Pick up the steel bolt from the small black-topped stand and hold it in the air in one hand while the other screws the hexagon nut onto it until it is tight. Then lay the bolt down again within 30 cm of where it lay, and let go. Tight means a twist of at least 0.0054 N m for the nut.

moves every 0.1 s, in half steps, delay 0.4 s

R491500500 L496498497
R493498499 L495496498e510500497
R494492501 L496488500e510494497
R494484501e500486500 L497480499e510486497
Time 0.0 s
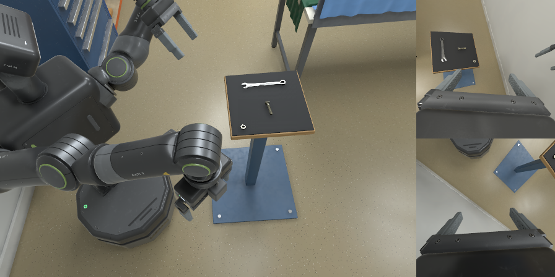C559 R491647301500600500567500574110e423618310 L480624397558573464476474407110e456620479

R492476502e500478500 L496474497e510478497
R491468500e500470500 L495466498e510470497
R493460499e500464500 L495458498e504462498
R493454499e500460500 L495450498e494454501
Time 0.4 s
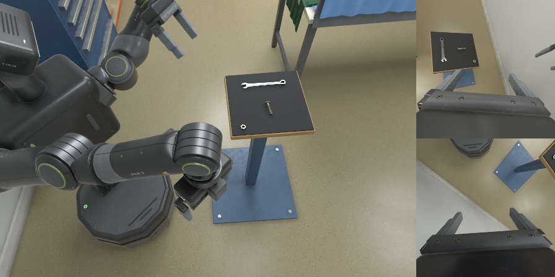C559 R491645301500600500567500574110e423617310 L480623397558573464476474407110e456619479

R493448499e500456500 L495444498e481446503
R494448501e498454501 L496446497e487448500
R494452501e501456502 L497450499e502456499
R494456501e500458500 L497452499e505458497
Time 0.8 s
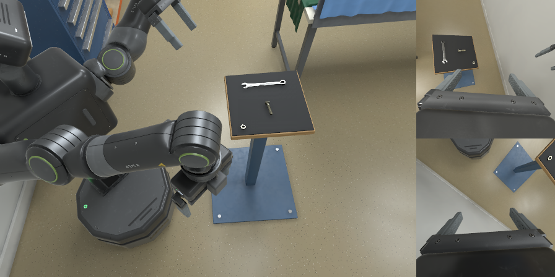C559 R491637301500600500567500574110e423610310 L480615397558573465476474407110e455612479

R496458500e500460500 L496454497e510460497
R494454501e500458500 L496454497e504458498
R494454501e500458500 L496452500e504458498
R493454499e500458500 L496452500e508460498
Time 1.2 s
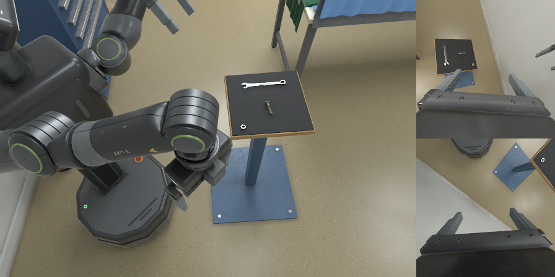C559 R490626301500600500567500574110e422600310 L480604397558573465476474406110e451599480

R493456499e500458500 L495454498e510460497
R494456501e500458500 L496454497e510460497
R494454501e500458500 L497454499e508460498
R494454501e500458500 L496454500e508460498
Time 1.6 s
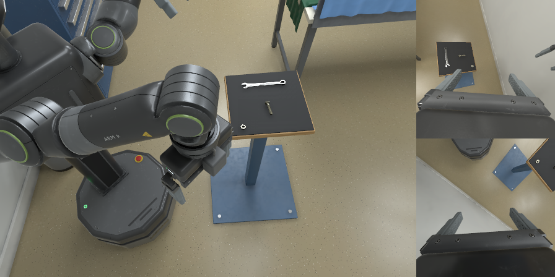C559 R490616301500600500567500574110e422590310 L480593397558573465476474406110e450589480

R493456499e500458500 L495454498e508460498
R493456499e500458500 L495454498e510460497
R494456501e500458500 L497454499e512460496
R494458501e501460502 L497454499e514462497
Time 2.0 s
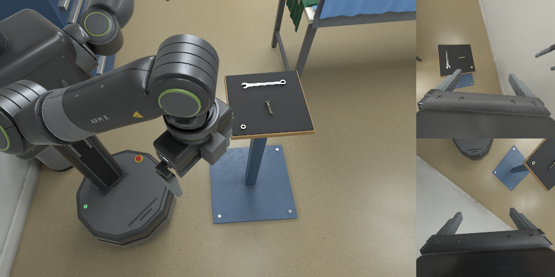C559 R490606301500600500567500574110e422580310 L480583397558573465476474406110e450579480

R494456501e500460500 L495454498e510460497
R493454499e500458500 L495452498e505458497
R493454499e500458500 L495452498e508460498
R491458500e500460500 L495456498e516462496
